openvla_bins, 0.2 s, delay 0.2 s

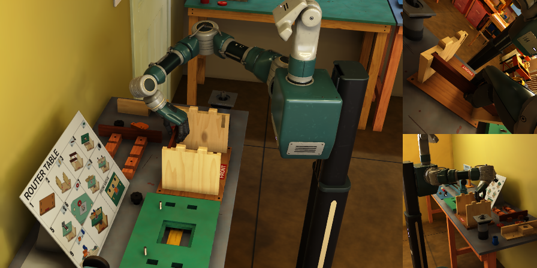R -87 7 1865, -3 84 54, 100 5 -2, 7, tips 15 35 124, 17 58 125, 4 57 125, -13 55 121, -29 54 109. Base. Camera 1172, 3 -84 -55

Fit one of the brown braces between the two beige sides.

128 127 127 128 128 128 36 128 125 128 127 130 128 128 130 128 128 129 128 128 130 128 128 128 128
